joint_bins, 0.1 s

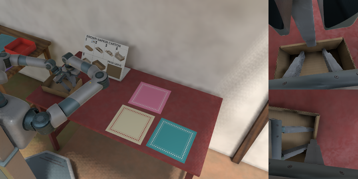R joints 100 29 -94 104 -81 89 -104, 578 -105 880, 0 0 -100, -2 -100 0, 0. L joints 88 26 -95 102 100 -47 -20, 580 -86 826, -1 -64 -77, -100 1 0, 61. Torso joints 552. Base. Camera -519 -985 2158, 67 23 -70, 34 -94 2

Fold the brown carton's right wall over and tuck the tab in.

128 128 128 128 128 128 128 0 128 128 128 128 128 128 129 121 128 128 128 128
